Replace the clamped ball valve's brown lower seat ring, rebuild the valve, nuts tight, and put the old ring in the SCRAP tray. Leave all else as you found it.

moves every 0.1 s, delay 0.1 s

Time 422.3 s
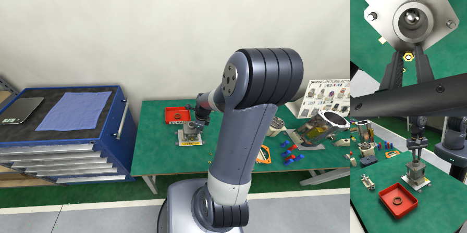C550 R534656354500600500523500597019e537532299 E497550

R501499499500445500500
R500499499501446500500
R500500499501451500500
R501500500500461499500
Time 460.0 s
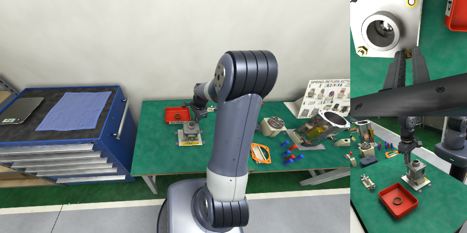C550 R533655371500600500471500596012e537537309 E497550

R501502499500556500500
R501502499499556500500
R500502499500556500500
R500502499500556500500
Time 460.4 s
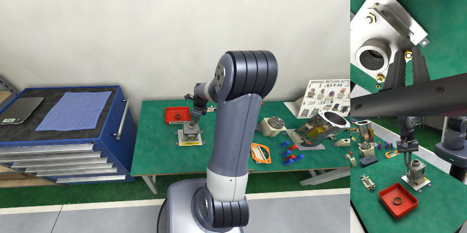C551 R530657370500600500552500585012e533539308 E497550

R500502499500556501500
R501502499500556501500
R501501499500556501500
R500501499500556500500
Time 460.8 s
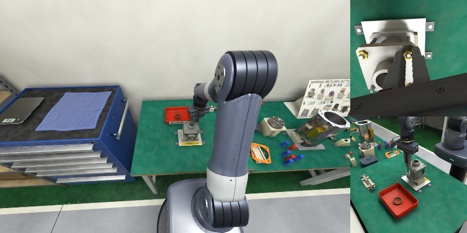C550 R533655371500600500598500520012e537538309 E497550

R500501499500556500500
R500501499500556501500
R500501499500556501500
R500501499500556501500
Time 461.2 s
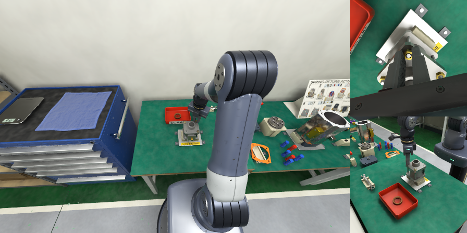C550 R533655371500600500580500441012e537538309 E497550

R500501499500556500500
R500501499500556500500
R500501499500556501500
R500501499500557501500
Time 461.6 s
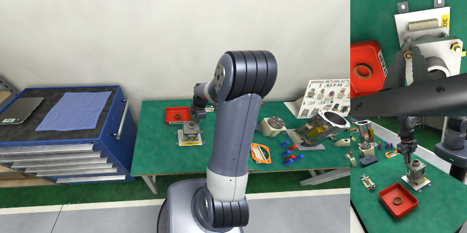C550 R533655371500600500510500401012e537538309 E497550

R500500500500556500500
R500500500500556500500
R500500500500556500500
R500500500501553500500
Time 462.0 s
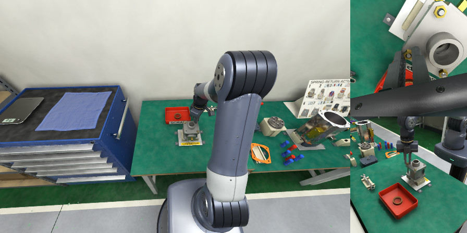C550 R533655371500600499433500426012e537538310 E497550

R500500500501541500500
R500500500500526500510
R500500500500513500507
hold
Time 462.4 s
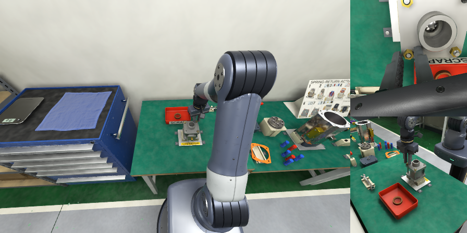C550 R533656371500600499404500471022e537538310 E497550

hold
R501499499500496500500
R501500499500477500500
R501500499500456500500
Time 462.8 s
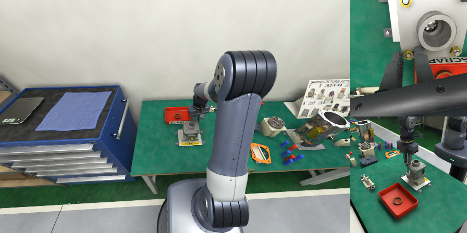C550 R533656371500600500406500465019e537538310 E497550

R500500499500447500500
R500499500500445500500
R500499500500444500500
R501500499500444500500
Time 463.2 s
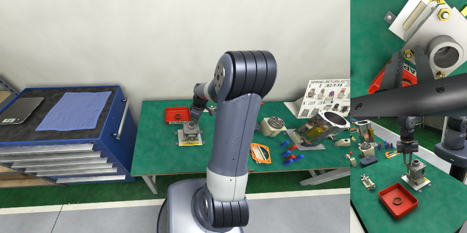C550 R533656371500600500458500409019e537538310 E497550

R501500499500444500500
R500500499500444500500
R500499500500445500500
R500499499500445500500
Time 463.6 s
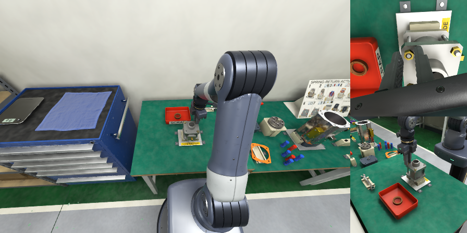C550 R533656371500600500540500408019e537538310 E497550

R501500499500445500500
R501500499500445500500
R501500500500445500500
R500500500500445500500
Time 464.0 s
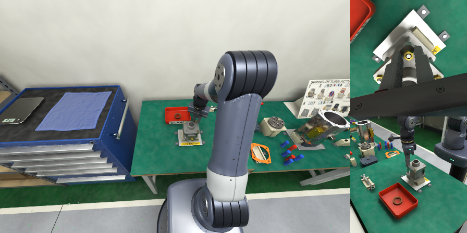C550 R533656371500600500594500467019e537538310 E497550

R500500499500444500500
R500499499500444499500
R501499499500445499500
R501500500500445500500
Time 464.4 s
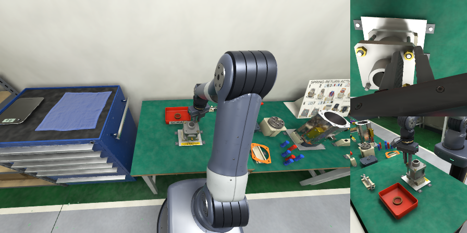C550 R533656371500600500587500549019e537538310 E497550

R501500500500445500500
R500499499500445500500
R500499499500445500500
R500500499500444500500
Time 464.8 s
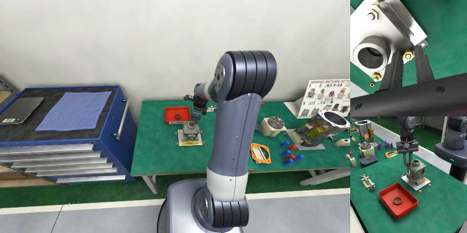C550 R533656371500600500523500597019e537538310 E497550

R501500500500444500500
R501500499500445500500
R500499499500451500500
R500499499501460500500
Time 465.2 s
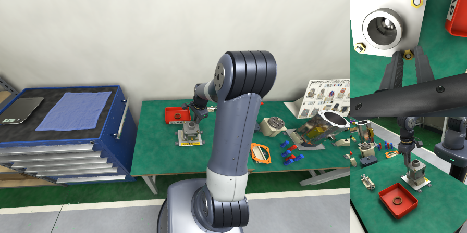C550 R533656371500600499445500583019e537538310 E497550

R500499500501477500500
hold
R501500499500499500500
R501500499500500500490
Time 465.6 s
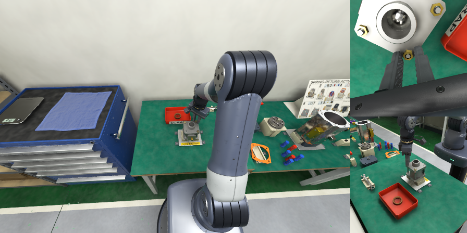C550 R533656371500600500424500564019e537538310 E497550

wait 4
R500500500500500500497
R500500500500500500497
R500500500500500500497
R500500499500500500506
hold
hold
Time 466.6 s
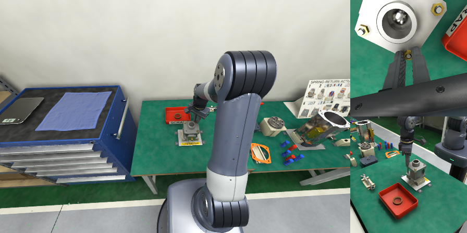C550 R533656371500600500423500564012e537538310 E497550

R500500500500523500500
R500500500500547500500
R500500500500555500500
R500500500500556500500
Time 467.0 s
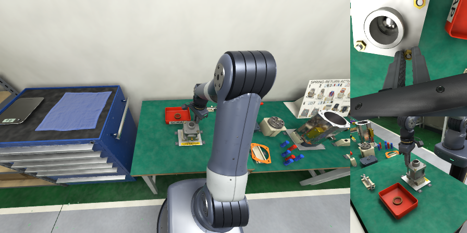C550 R533656371500600500459500591012e537538310 E497550

R500500500501555500500
R500500500501555501500
R500500500501556501500
R500500500500555500500
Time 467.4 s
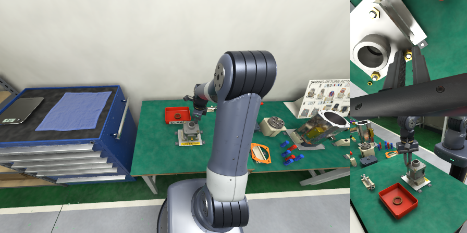C551 R530658369500600500540500592012e533540309 E497550

R500500500500555500500
R500500500500556501500
R500500500501556501500
R500500500500555500500
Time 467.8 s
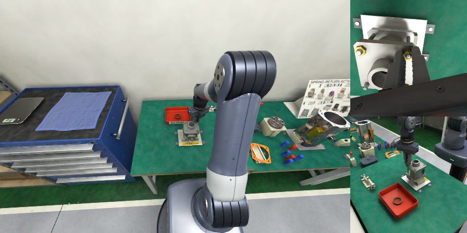C551 R530658369500600500595500532012e533540309 E497550

R500500500500555500500
R500500500500555500500
R500500500501556500500
R501500500501556500500
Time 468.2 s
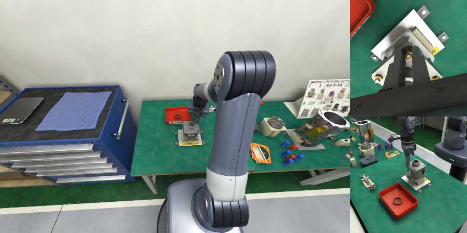C551 R530658369500600499587500451012e533540309 E497550

R501500500501555501500
R501500500500556501500
R501500500500555500500
R501500500500556500500
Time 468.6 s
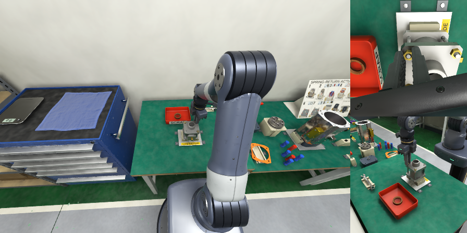C551 R530658369499600499523500403012e533540309 E497550

R501500500500556500500
R501500500500555500500
R501500500500556500500
R501500500500555500500
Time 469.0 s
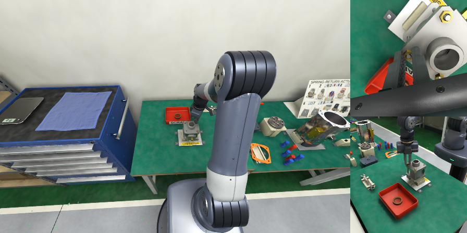C550 R533656371499600499443499418012e537538310 E497550

R501500500500548500500
R501500500500539500510
R500500500501523500507
hold
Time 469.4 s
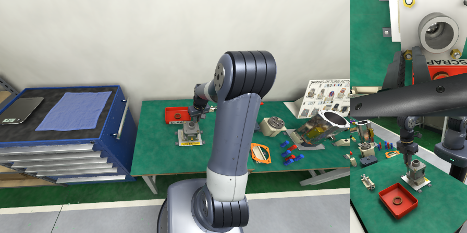C550 R533656371499600500405499469018e537538310 E497550

R500499499500501500500
R501499498500496500500
R501499499500477499500
R501499499500456499500
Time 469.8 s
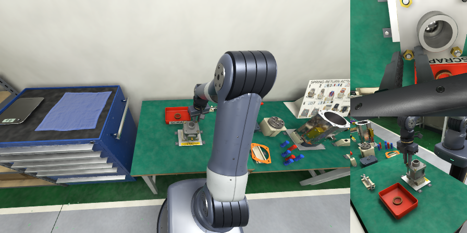C550 R533656371500600500406500466019e537538310 E497550

R500500499500447500500
R500500499500445500500
R500500499500444500500
R500500499500445500500
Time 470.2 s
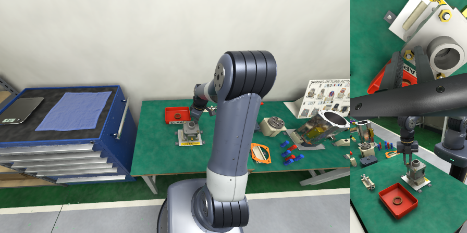C550 R533656371500600500459500409019e537538310 E497550

R501499500500445500500
R501499500500445500500
R500499499500445500500
R500500499500444500500
